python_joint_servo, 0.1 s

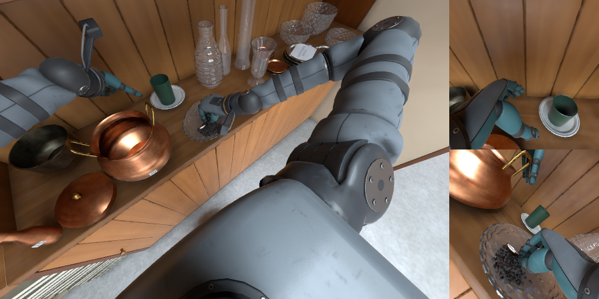R joints -54 108 22 127 8 -29 86, 432 -227 835, 26 4 -97, 91 34 25, 0, tips 15 40 125, 22 53 126, 4 52 124, -13 49 121, -27 50 110. L joints 97 15 -99 76 57 -54 109, 613 -53 956, 20 -52 -83, -93 -36 0, 85, tips 15 3 124, 21 -97 126, 4 -97 125, -12 -97 122, -27 -97 106. Torso joints 662. Camera 105 -43 1284, 37 -30 -88, -63 -77 0
right.servo_j([-0.947, 1.880, 0.391, 2.224, 0.144, -0.512, 1.498])
right.gripper.move(0.000)
right.move_thumb(0.015, 0.040, 0.125)
right.move_index(0.022, 0.053, 0.126)
right.move_middle(0.004, 0.052, 0.124)
right.move_ring(-0.013, 0.049, 0.121)
right.move_little(-0.027, 0.050, 0.110)
left.servo_j([1.688, 0.263, -1.720, 1.333, 0.989, -0.939, 1.898])
left.gripper.move(0.085)
left.move_thumb(0.015, 0.003, 0.124)
left.move_index(0.021, -0.097, 0.126)
left.move_middle(0.004, -0.097, 0.125)
left.move_ring(-0.012, -0.097, 0.122)
left.move_little(-0.027, -0.097, 0.106)
torso.move(0.662)

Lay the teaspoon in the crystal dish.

right.servo_j([-0.945, 1.880, 0.389, 2.224, 0.144, -0.511, 1.499])
right.gripper.move(0.001)
right.move_thumb(0.015, 0.039, 0.125)
right.move_index(0.022, 0.055, 0.126)
right.move_middle(0.004, 0.055, 0.124)
right.move_ring(-0.013, 0.051, 0.121)
right.move_little(-0.027, 0.053, 0.110)
left.servo_j([1.687, 0.263, -1.720, 1.333, 0.988, -0.939, 1.899])
left.gripper.move(0.086)
left.move_little(-0.028, -0.097, 0.106)
